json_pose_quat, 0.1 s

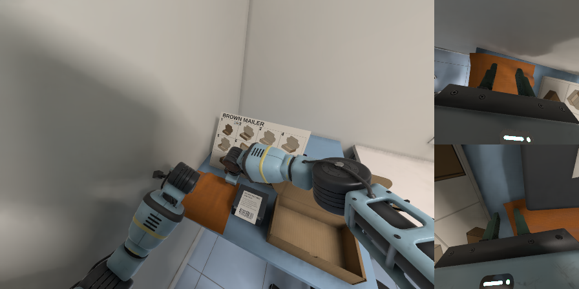R 630 -88 770, 24 -11 -96, -87 42 -27, 30. L 542 145 849, 46 25 -85, 84 -42 34, 40. Base. Camera 182 0 1360, 78 0 -63, 0 -100 0
{"right": {"position": [0.630, -0.088, 0.770], "rotation": [0.074, -0.526, 0.840, -0.112], "gripper": 0.030}, "left": {"position": [0.542, 0.145, 0.849], "rotation": [0.028, 0.797, 0.538, 0.271], "gripper": 0.040}, "base": [0.000, 0.000, 0.000]}

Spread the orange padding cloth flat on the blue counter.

{"right": {"position": [0.627, -0.097, 0.774], "rotation": [0.072, -0.526, 0.839, -0.116]}, "left": {"position": [0.545, 0.144, 0.846], "rotation": [0.022, 0.799, 0.538, 0.267]}}
